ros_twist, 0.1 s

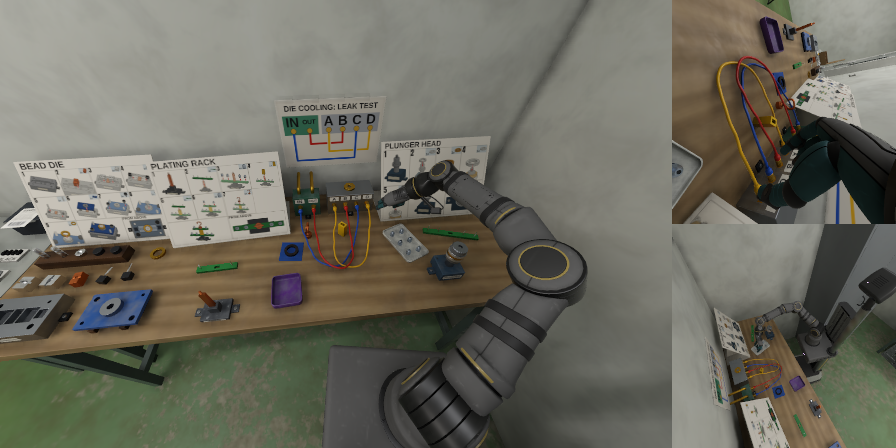R 583 26 142, 49 9 -87, -22 98 -2, 29, tips 13 11 104, 13 68 105, 5 37 62. Base. Head 3 47. Camera 19 163 661, 68 4 -74, 6 -100 0

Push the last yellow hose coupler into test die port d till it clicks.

finished: true
